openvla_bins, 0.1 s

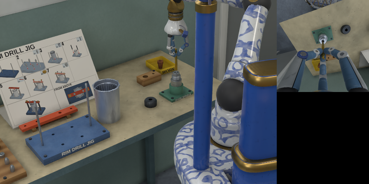R 155 -162 1849, 5 87 49, -98 -5 18, 3, tips 0 -9 146, 9 5 146, -8 5 146. Base. Camera 982, -5 -87 -50

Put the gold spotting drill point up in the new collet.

128 131 130 128 128 128 25 128 128 128 128 128 128 128 128 128 128 128 128
